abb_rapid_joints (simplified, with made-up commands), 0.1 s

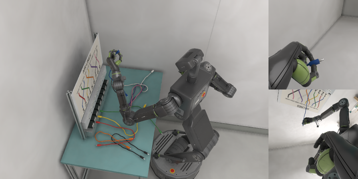R joints -49 21 19 131 -14 75 -102, 200 -234 317, 16 11 98, 31 94 -15, 17, tips 17 24 107, 17 69 108, 6 44 74, -10 40 66, -21 39 59. L joints 47 28 7 115 73 -32 61, 472 224 633, 24 -89 38, -69 -44 -58, 3, tips 18 -34 106, 19 -57 108, 7 -46 62, -11 -43 56, -22 -42 51. Torso joints 454. Base. Camera -436 1106 1746, 42 -48 -77, -76 -64 -2
T_ROB_R: MoveAbsJ [-48.7,20.6,19.3,130.9,-14.4,74.8,-102.3], v10, fine, tool0;
T_ROB_R: g_MoveTo 17.2;
T_ROB_R: Set_thumb [17.0,24.3,106.8];
T_ROB_R: Set_index [17.1,69.3,108.0];
T_ROB_R: Set_middle [6.3,43.7,73.9];
T_ROB_R: Set_ring [-9.8,40.3,66.0];
T_ROB_R: Set_little [-21.1,39.2,59.4];
T_ROB_L: MoveAbsJ [46.5,27.9,7.2,115.2,72.8,-31.6,60.7], v10, fine, tool0;
T_ROB_L: g_MoveTo 2.6;
T_ROB_L: Set_thumb [17.6,-33.8,106.1];
T_ROB_L: Set_index [18.7,-57.1,107.9];
T_ROB_L: Set_middle [6.5,-45.8,62.1];
T_ROB_L: Set_ring [-10.5,-42.9,55.7];
T_ROB_L: Set_little [-22.4,-41.6,50.6];
Set_torso [454.4];
Set_base [0.0,0.0,0.0];

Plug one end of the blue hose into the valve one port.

T_ROB_R: MoveAbsJ [-48.7,20.6,19.3,131.0,-14.3,74.7,-102.2], v10, fine, tool0;
T_ROB_R: g_MoveTo 17.5;
T_ROB_R: Set_thumb [17.0,23.8,106.7];
T_ROB_R: Set_index [17.1,69.9,108.0];
T_ROB_R: Set_middle [6.3,43.7,73.8];
T_ROB_R: Set_ring [-9.9,40.3,66.1];
T_ROB_R: Set_little [-20.9,39.0,59.5];
T_ROB_L: MoveAbsJ [40.6,31.1,15.3,117.9,75.7,-29.1,54.0], v400, fine, tool0;
T_ROB_L: g_MoveTo 0.0;
T_ROB_L: Set_thumb [20.2,-54.3,93.1];
T_ROB_L: Set_index [23.1,-37.1,92.8];
T_ROB_L: Set_middle [6.6,-45.8,61.3];
T_ROB_L: Set_ring [-10.0,-43.5,55.3];
T_ROB_L: Set_little [-21.6,-42.1,50.0];
